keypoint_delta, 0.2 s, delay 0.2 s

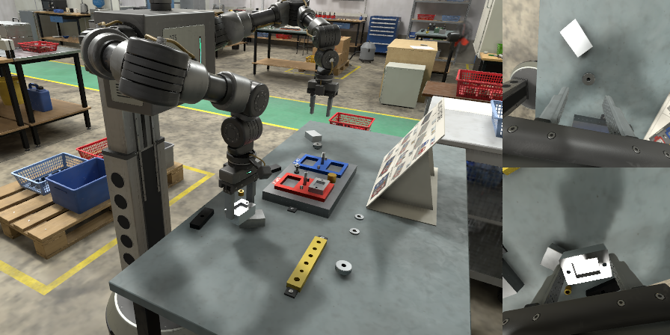R -13 489 776, 0 100 0, -61 0 -79, 69. L 286 420 1389, 0 100 0, 88 0 -47, 55. Base. Camera 1422, 1 44 90, 100 -3 0

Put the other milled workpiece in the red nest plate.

R557496586491499496512500506 L500501500 B500500500
